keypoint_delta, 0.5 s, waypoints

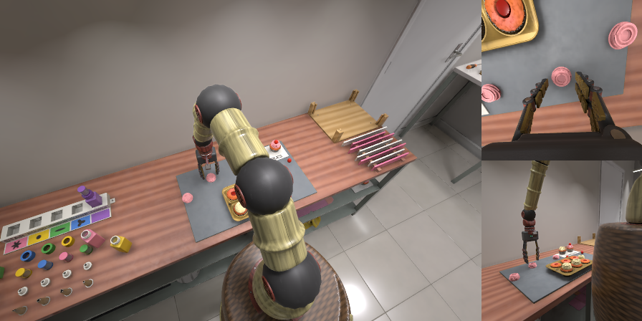R -159 976 638, 0 100 0, -97 0 -25, 62. Camera 1044, 0 81 59, 100 0 0

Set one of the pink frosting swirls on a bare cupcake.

R501534500
